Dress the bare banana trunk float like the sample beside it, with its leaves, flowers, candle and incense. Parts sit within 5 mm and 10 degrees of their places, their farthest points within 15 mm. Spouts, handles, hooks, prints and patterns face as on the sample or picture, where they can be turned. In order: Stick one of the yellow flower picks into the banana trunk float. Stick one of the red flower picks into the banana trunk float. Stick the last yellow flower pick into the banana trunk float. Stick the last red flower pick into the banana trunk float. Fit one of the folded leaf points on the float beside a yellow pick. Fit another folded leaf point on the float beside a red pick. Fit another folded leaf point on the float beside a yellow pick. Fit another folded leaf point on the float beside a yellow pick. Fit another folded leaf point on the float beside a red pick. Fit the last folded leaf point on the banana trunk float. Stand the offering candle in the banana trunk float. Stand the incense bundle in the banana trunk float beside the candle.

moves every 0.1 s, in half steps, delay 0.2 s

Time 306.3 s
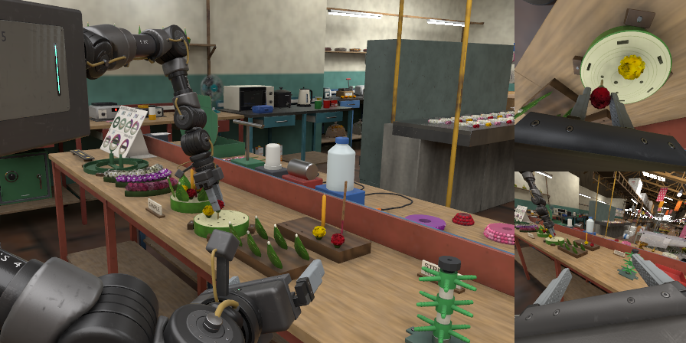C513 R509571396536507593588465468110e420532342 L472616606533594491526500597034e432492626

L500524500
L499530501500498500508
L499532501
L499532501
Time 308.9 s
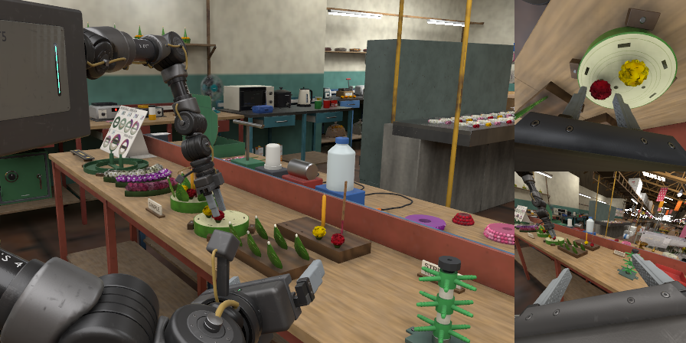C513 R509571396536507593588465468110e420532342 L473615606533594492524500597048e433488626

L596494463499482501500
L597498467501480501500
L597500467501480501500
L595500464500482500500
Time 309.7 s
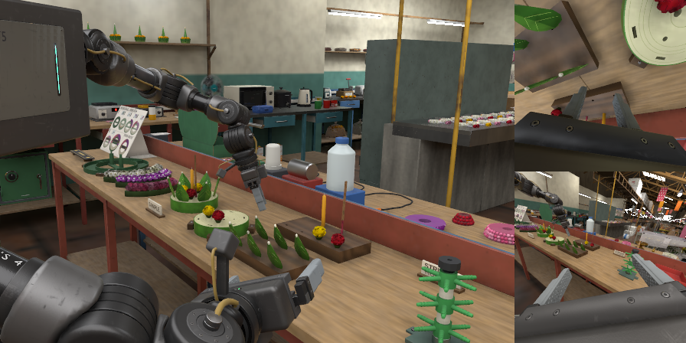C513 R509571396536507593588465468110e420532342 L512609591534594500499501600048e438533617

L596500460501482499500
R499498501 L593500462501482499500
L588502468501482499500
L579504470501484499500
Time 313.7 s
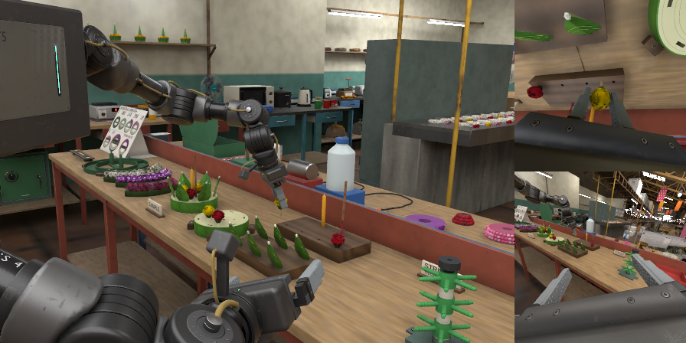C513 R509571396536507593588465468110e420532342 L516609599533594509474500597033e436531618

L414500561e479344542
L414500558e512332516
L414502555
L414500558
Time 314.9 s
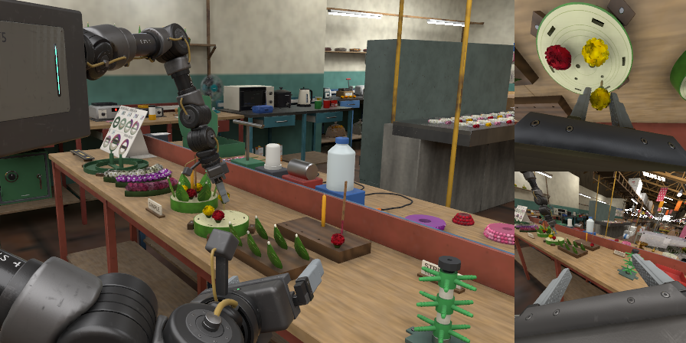C513 R509571396536507593588465468110e420532342 L475615628533594509475500597033e433489626

hold
hold
L499510499
L499518499
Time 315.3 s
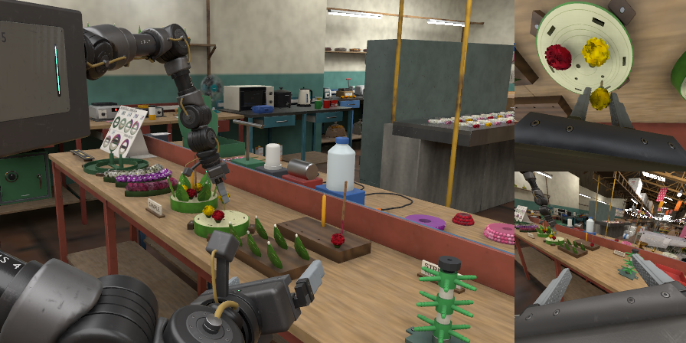C513 R509571396536507593588465468110e420532342 L475614627533594509475500597033e433489626

L499520501
L499520501
L500524500
L499530499
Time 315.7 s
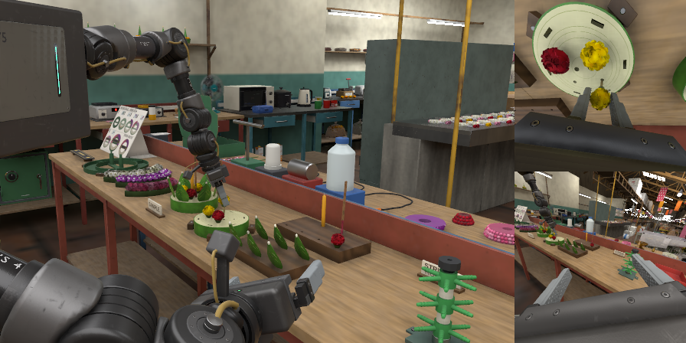C513 R509571396536507593588465468110e420532342 L475618627533594509475500597033e431494627

L497534500
L497534500
hold
hold
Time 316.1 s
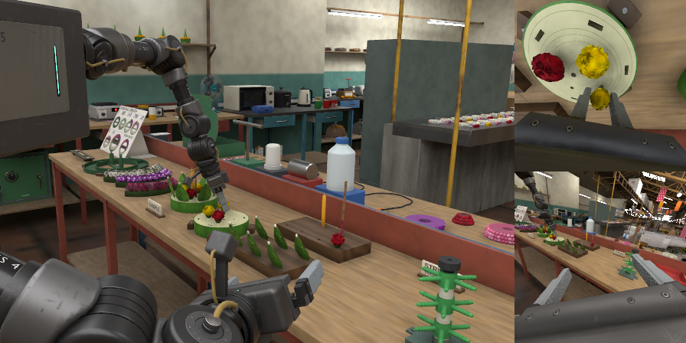C513 R509571395536507593588465468110e420532342 L475623627533594509475500597033e429500627

L497506500
L497502500
L497500500500500500508
hold
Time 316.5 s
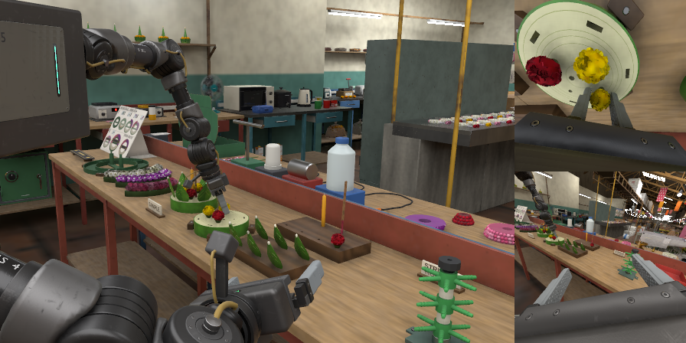C513 R509571396536507593588465468110e420532342 L475624627533594509474500597033e429500627

hold
hold
hold
hold
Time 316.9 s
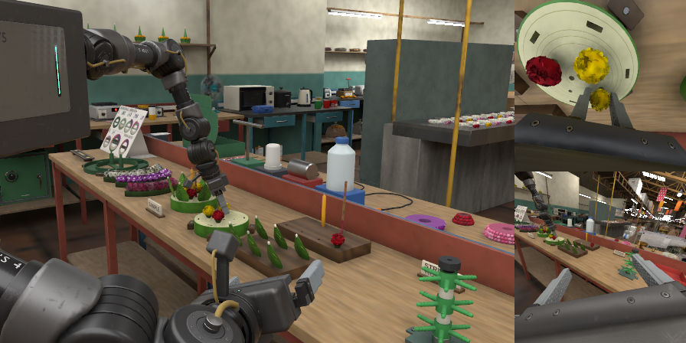C513 R509571396536507593588465468110e420532342 L475624627534594509474500597033e429500627

L499500499499500501516
hold
hold
hold
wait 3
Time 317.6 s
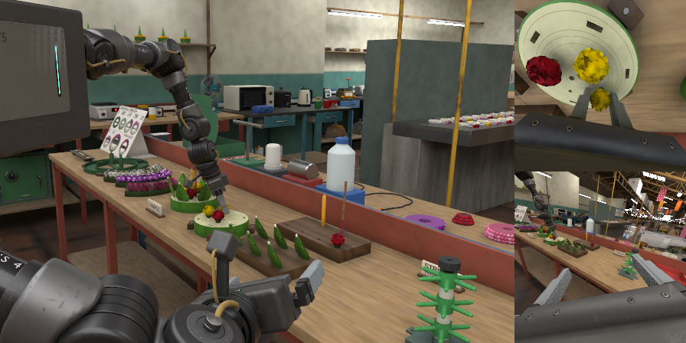C513 R509571396536507593588465468110e420532342 L475624627533594509474500597033e429500627

hold
L501490501
L501476501
L503454497500502500500
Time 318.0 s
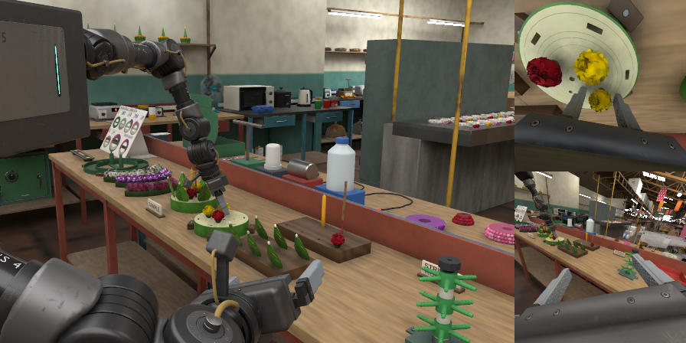C513 R509571396536507593588465468110e420532342 L475624627533594508474500597049e429499627

L509432492
L531432474501504501500
L558460451501508501500
L579486438500512503500
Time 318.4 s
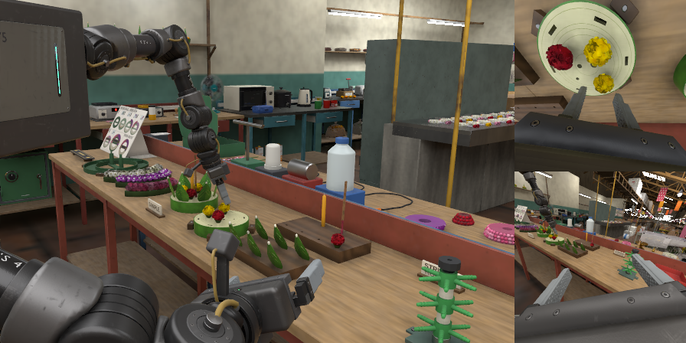C513 R509571396536507593588465468110e420532342 L478611625533594508476500597049e433487625

L587498435500512503500
L584500438500512503500
L577500442500510503500e473658495
L576500441501510501500e500656473
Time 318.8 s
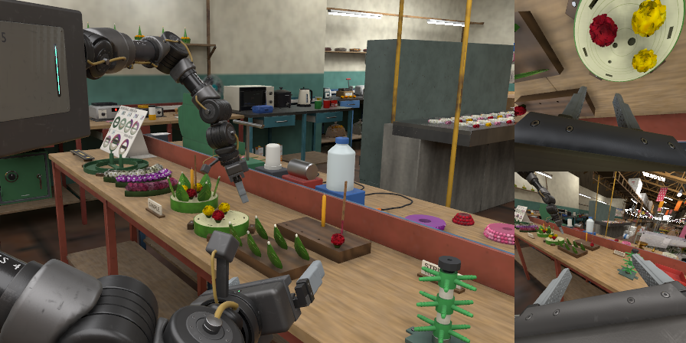C513 R509571396536507593588465468110e420532342 L496610611532595505485499599049e430503627

L577500434501512501500e536628453
L585500430500514503500
R502502496 L589500428500512503500
L586498431501512501500
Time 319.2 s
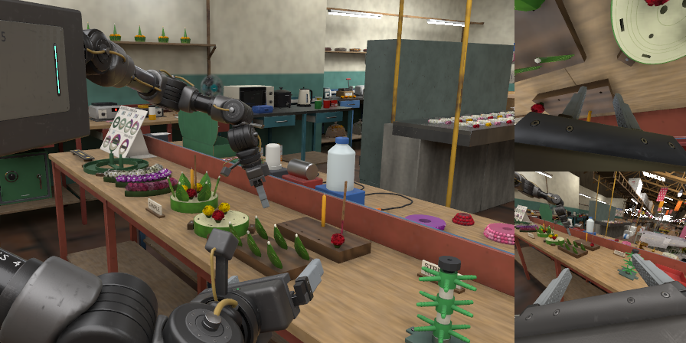C513 R509571396536507593588465468110e420532342 L513610597531595502494500600049e436531618

L585498432500512500500
R499498501 L583498434500512500500
L583498434500512500500
L585498432500512500500
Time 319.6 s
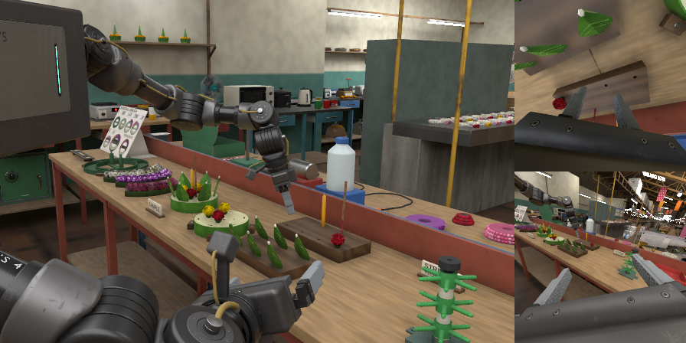C513 R509571396536507593588465468110e420532342 L532610583530595499503500600049e453540603

L583498434500512500500
R500500500 L582500435500512500500
L579500438500510500500
L563506450500508500500
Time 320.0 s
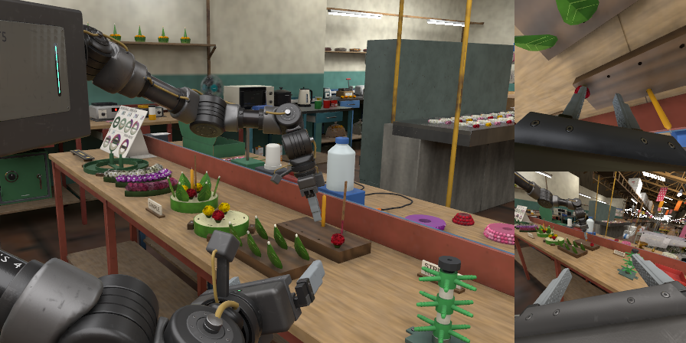C513 R509571396536507593588465468110e420532342 L550610568529596496513500599049e470539585

L539516469
L517522489501502499500
L504514499
hold
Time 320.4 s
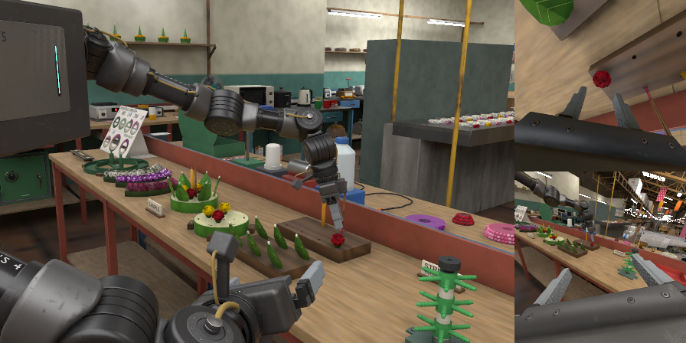C513 R509571395536507593588465468110e420532342 L559613560529596495517500599049e479536572

hold
hold
L500512500
L500526500500500500497
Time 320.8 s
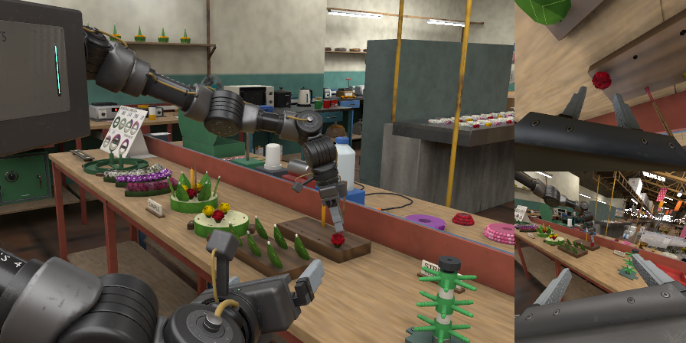C513 R509571396536507593588465468110e420532342 L559613560529596495517500599049e479536572

L499540501
L500546503500500500497
L499542501
L500530500500500500497
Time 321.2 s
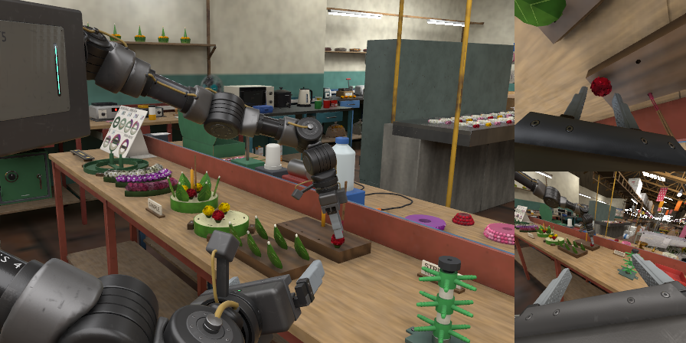C513 R509571396536507593588465468110e420532342 L559621561529596495517500599043e480538568

L500516500
L499510501500500500497
hold
hold
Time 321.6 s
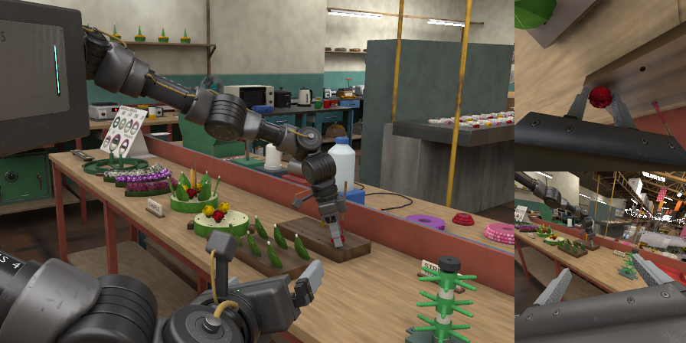C513 R509571395536507593588465468110e420532342 L559625561529596495517500599039e481538565

L501504501500498500497
hold
hold
L500500500
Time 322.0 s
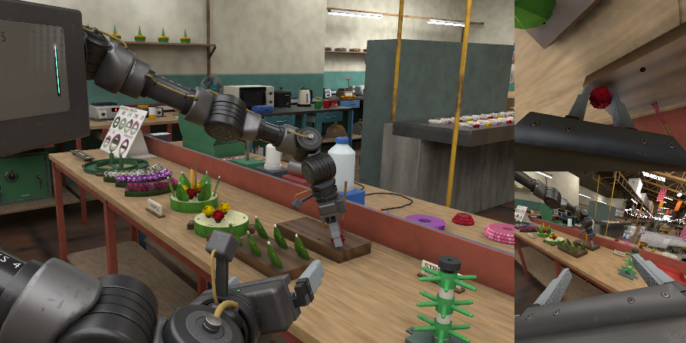C513 R509571396536507593588465468110e420532342 L559625561529596495516500599036e480539565

L500486500500500500497
L500466500500500500496
L497440503500500500508
L488426508500500500508
L464438526
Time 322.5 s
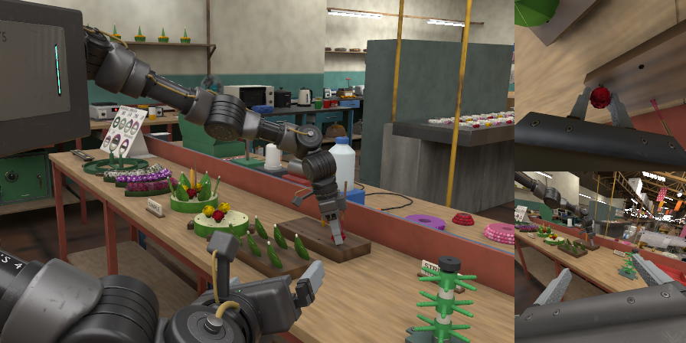C513 R510571396536507593588465468110e420532342 L560620561529596495516500599034e479538570

L436460543
L420482558
L413496565
L410502565
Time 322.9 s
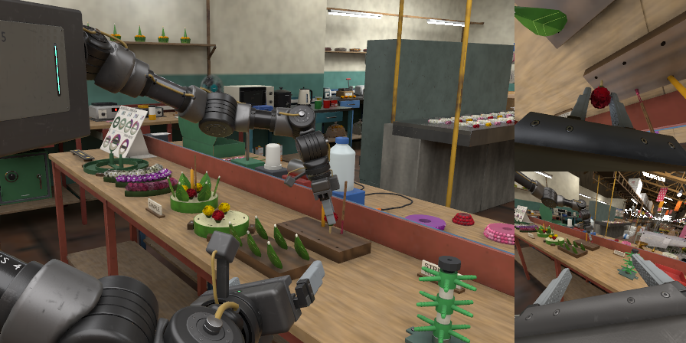C513 R509571395536507593588465468110e420532342 L550608567530595496516499599033e468540587

L409502563e422490586
L409500563
L410500565
L410502565
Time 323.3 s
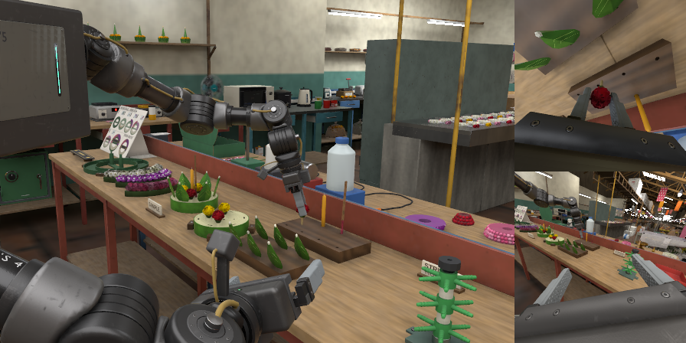C513 R509571396536507593588465468110e420532342 L531609581529595496516499599033e451538606

L410502565
L411500563
L413500565e440392559
L413500562e470354544
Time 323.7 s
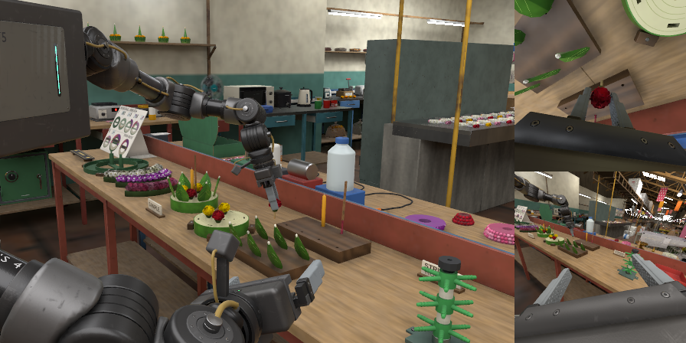C513 R509571396536507593588465468110e420532342 L511609595529596496516500599033e434526621

L411502560
L417506555
L429514550
L453524535
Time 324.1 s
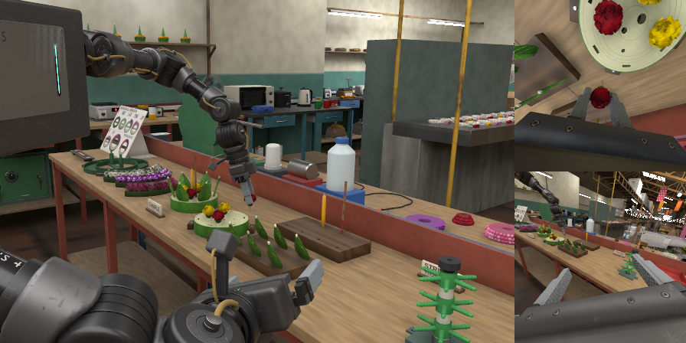C513 R509571396536507593588465468110e420532342 L492609609529596496516500599033e432496626

L479530519
L496522507
L499508501
hold
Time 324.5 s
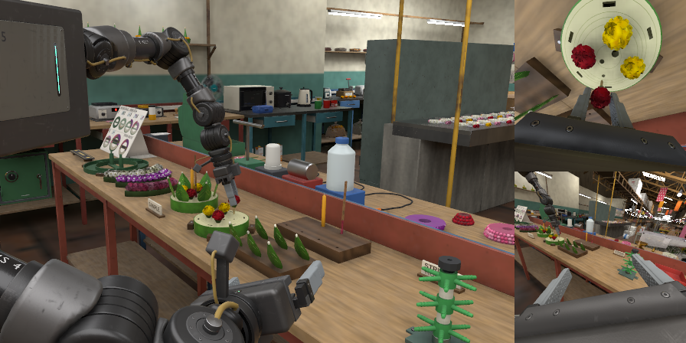C513 R509571396536507593588465468110e420532342 L484614615529596495516500599033e432494626

hold
hold
hold
L503508500500500500508
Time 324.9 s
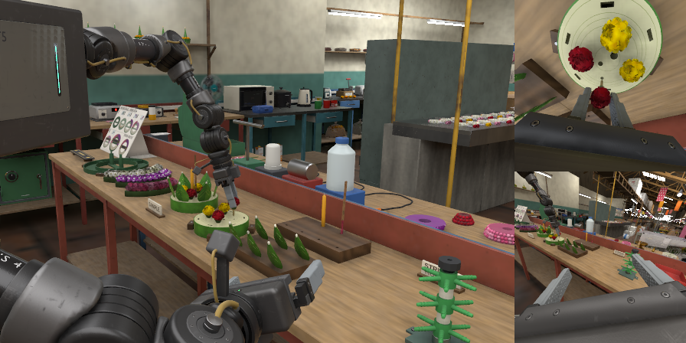C513 R509571395536507593588465468110e420532342 L484615615529596495516500599033e432495626

L504516502
L503520500
L500520500
L499524499
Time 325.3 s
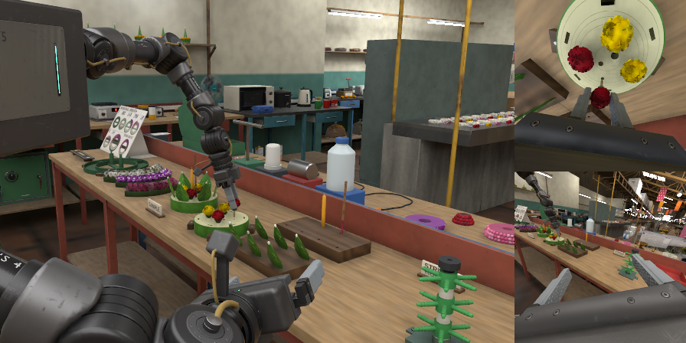C513 R509571396536507593588465468110e420532342 L484617615529596495516500599033e430499627

L500530500
L500534500
L500532500
L500522500499500501508
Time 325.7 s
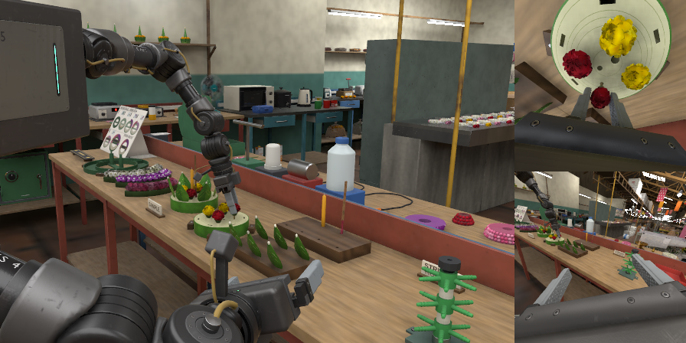C513 R509571395536507593588465468110e420532342 L484622615529596496516500599033e428506627

hold
L500504500
L500500500
L500498500
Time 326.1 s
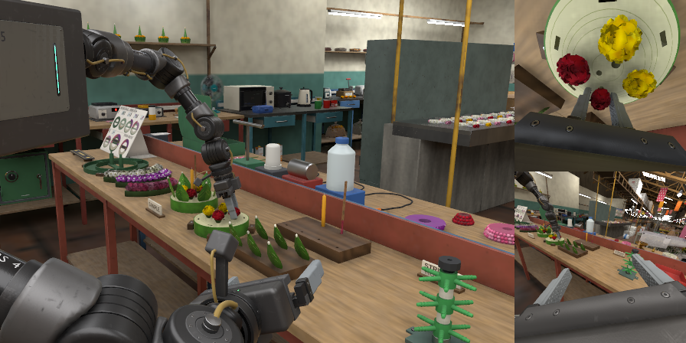C513 R509571396536507593588465468110e420532342 L484624615529596495516500599033e428508627

hold
hold
hold
hold
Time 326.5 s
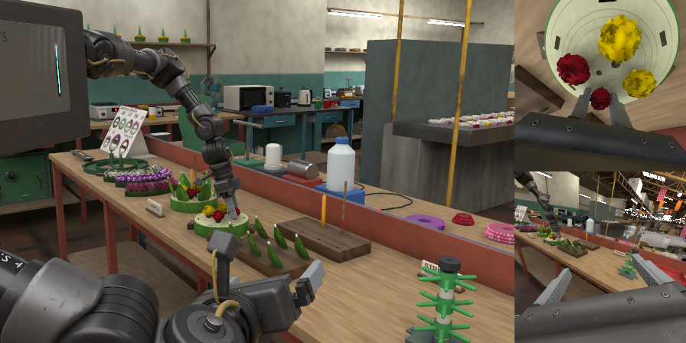C513 R509571396536507593588465468110e420532342 L484624615528596495516500599032e428507627

hold
L500498500500500500516
hold
hold
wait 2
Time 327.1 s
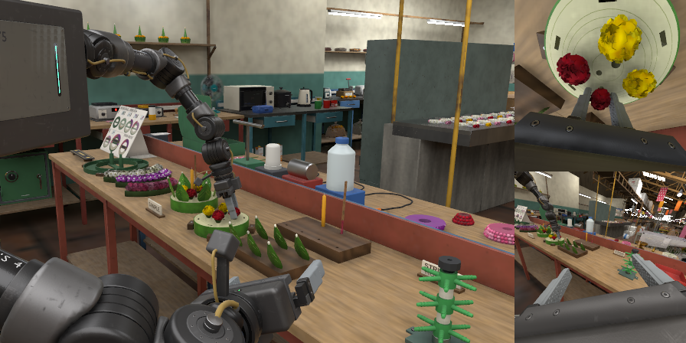C513 R509571396536507593588465468110e420532342 L485624615529596495516500599042e428507627

hold
L500492500
L500478500
L500456497501502499500
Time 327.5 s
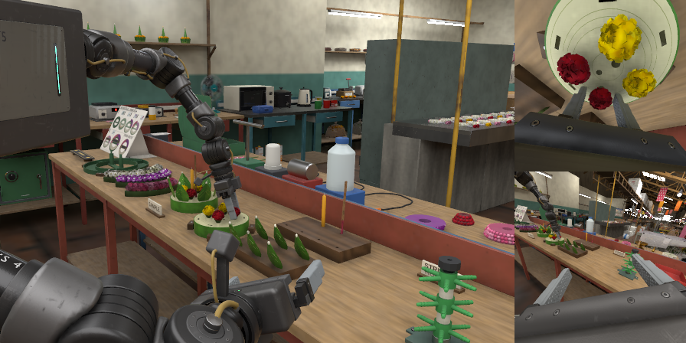C513 R509571396536507593588465468110e420532342 L485623615529596495516500599048e428506627

L502432493501504499500
L508432471508514500473
L521454437521528499500
L529476416528540498500
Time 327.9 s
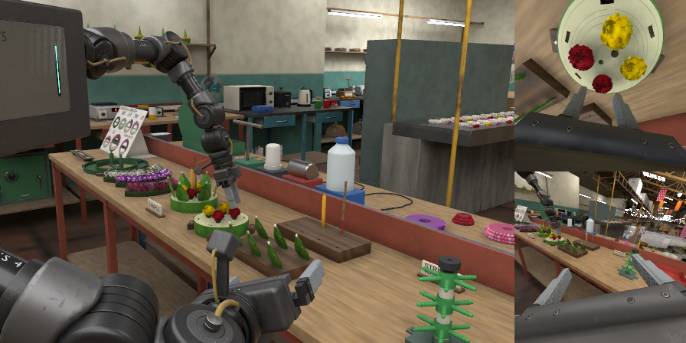C513 R509571396536507593588465468110e420532342 L485611612529596497521497598048e433492626

L530488415531542501500
L531490416531542504500
L530492420528542504500
L530492420528538504500
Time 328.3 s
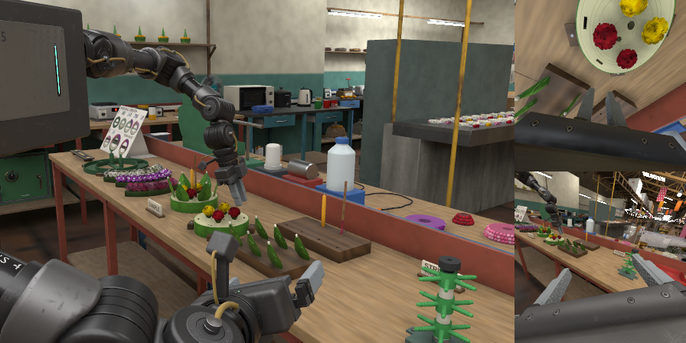C513 R509571396536507593588465468110e420532342 L491607594529595509549477584021e429516625

L527494432523530504500e564576443
L523496443518524505500e574516459
R499500499 L517498454515522505500e576474470
L515500467514518503500e569468471
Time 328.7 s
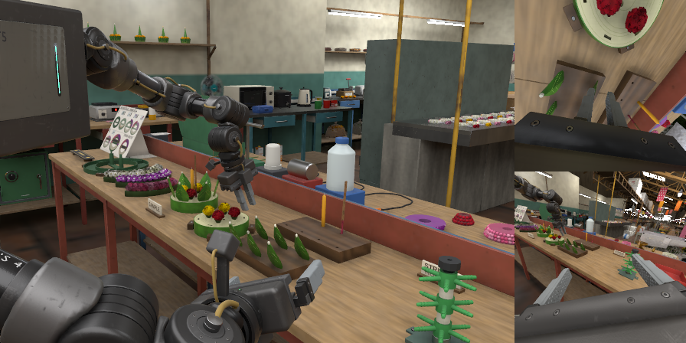C513 R510571395536507593588465468110e420532342 L497606579530594518568466565021e441532615

L512514483510510502500e542484480
L509520495504506502500e519492491
L504514499
L500504500500500500500
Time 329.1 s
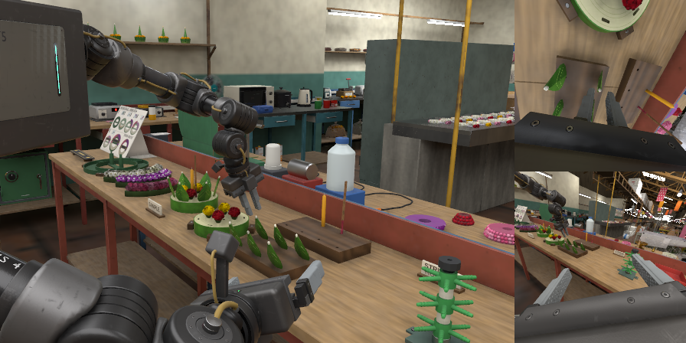C513 R509571395536507593588465468110e420532342 L500608575530593522575462555021e451528611

hold
hold
R500500500
L500500500
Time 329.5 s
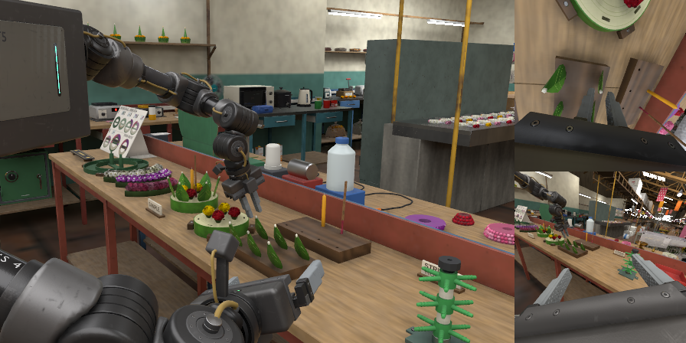C513 R509571396536507593588465468110e420532342 L500609575530593522575462555021e452528610

L506510503
L508522506e503496500
L512536508e501500499
L517544512500500500497
L514544512
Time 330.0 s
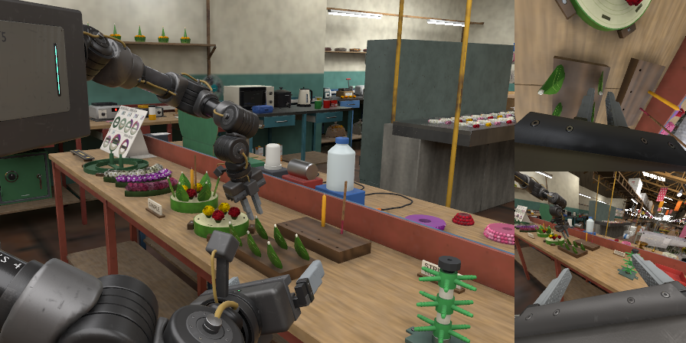C513 R509571396536507593588465468110e420532342 L501612576530593522575462555021e452528610

L512534510
L507520504499500499497
L501506501
L500500500500500500497
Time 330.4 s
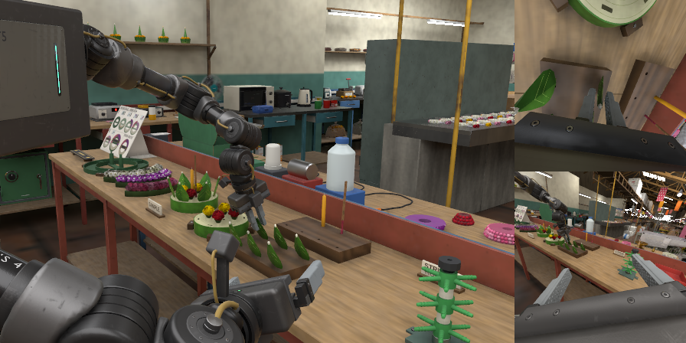C513 R509571396536507593588465468110e420532342 L505621578530593522575463555015e451531609

L500498500
L500498500500500500497
hold
L500500500500500500497
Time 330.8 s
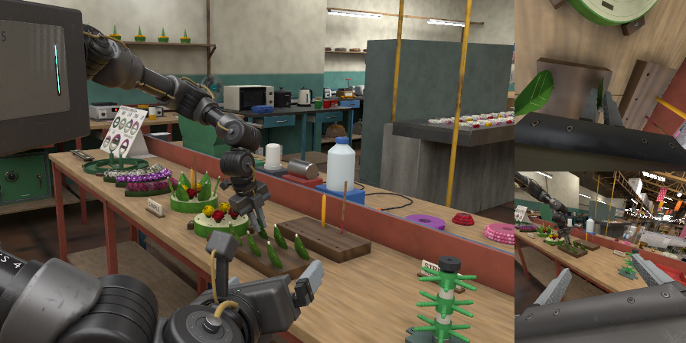C513 R509571396536507593588465468110e420532342 L505621578530593522575463555009e451531609

hold
hold
hold
L500494500
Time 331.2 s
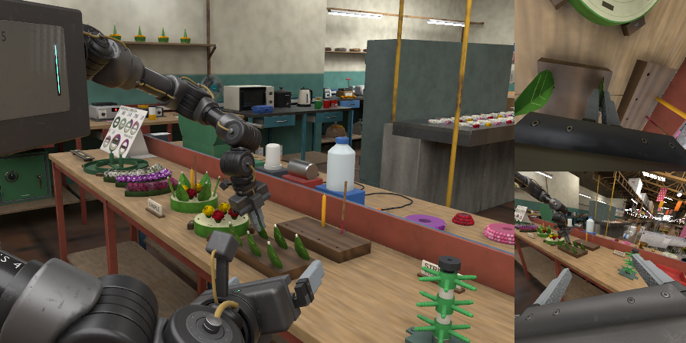C513 R509571396536507593588465468110e420532342 L505621578530593522575463555006e451531609

L500480500
L497462500
L494442497
L489430500500502500500
L477426508501506501500e496450523
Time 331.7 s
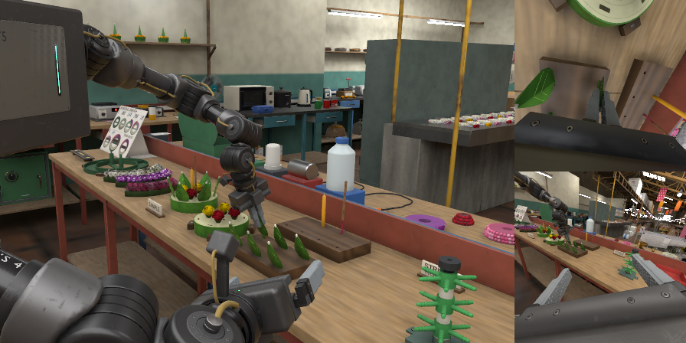C513 R509571396536507593588465468110e420532342 L504615578530593522575463555006e451528611

L462434521500510503500
L442454537498514504500
L427474551498520507500
L419488559497524506500
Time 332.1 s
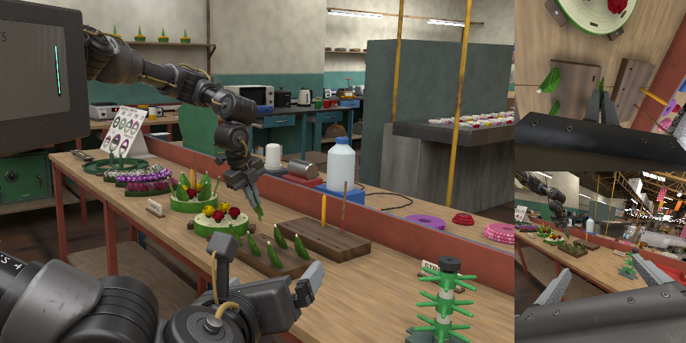C513 R509571395536507593588465468110e420532342 L498600580531593520578463551005e446516618

L419498559498524504500
L419500559498524504500
L420500558497524506500
L420498558497524503500
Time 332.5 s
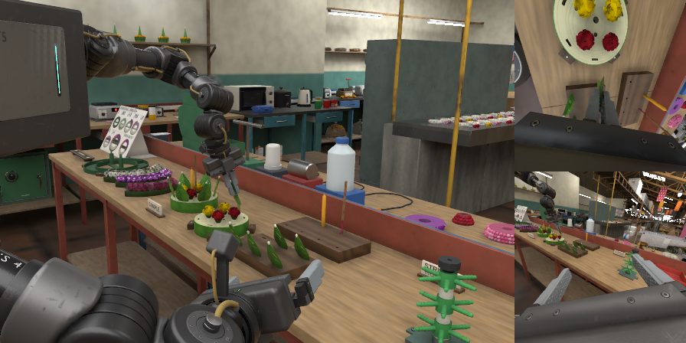C513 R509571396536507593588465468110e420532342 L481598593530594515587467537005e428498628

L419498559497524503500
L419502559497524503500e448434499
L426514555499522501500
L443538545497518500500
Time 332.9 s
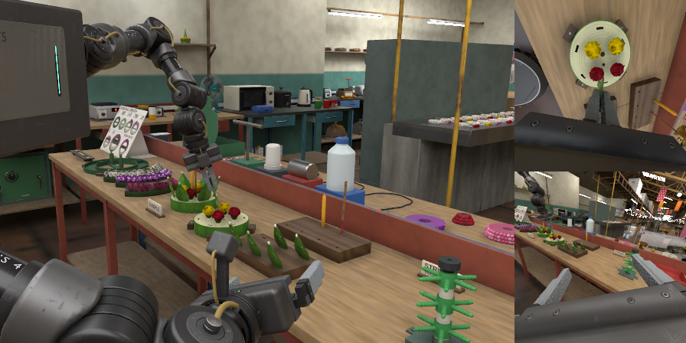C513 R509571396536507593588465468110e420532342 L463598606529595508593470521005e415480629

L462552530499512501500
L484548512500506500500
L496534504
hold
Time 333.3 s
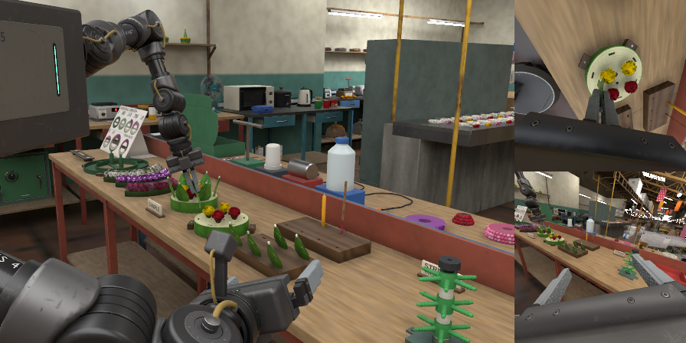C513 R509571396536507593588465468110e420532342 L452606614529596503595471510005e415482629

L499502499
hold
hold
L499510499
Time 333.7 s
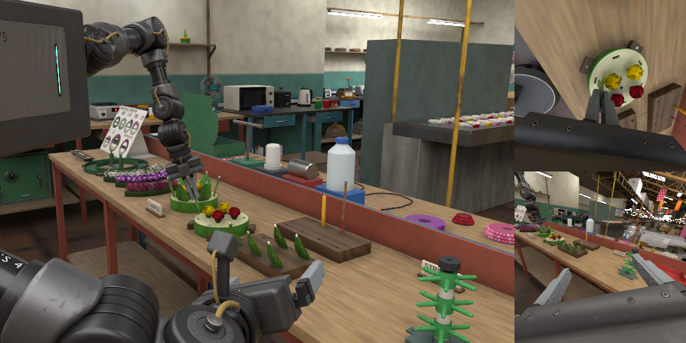C513 R509571396536507593588465468110e420532342 L452609614529596503595471510005e416484630

L499522499
L499524499
L500520500
L500522500
